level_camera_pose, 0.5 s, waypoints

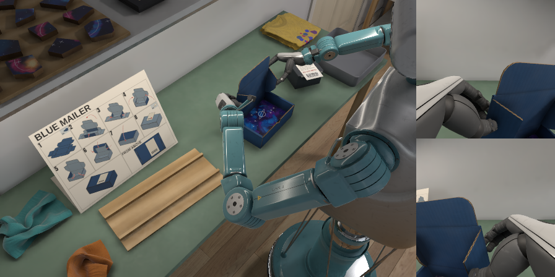R 249 929 1063, -57 61 -55, -70 -2 71, 43, tips 14 18 124, 21 76 125, 4 75 125. L 110 929 929, 53 61 58, 74 0 -68, 6, tips 14 -35 124, 21 -56 125, 4 -56 125. Base. Camera 1856, 1 77 63, 100 -1 0
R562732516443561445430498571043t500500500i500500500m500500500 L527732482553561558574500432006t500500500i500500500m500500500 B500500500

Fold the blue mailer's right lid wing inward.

R562732514443561445430498571026t501511498i500493499m500497499 L527732482553561558574500433000t504469486i498520490m501511494
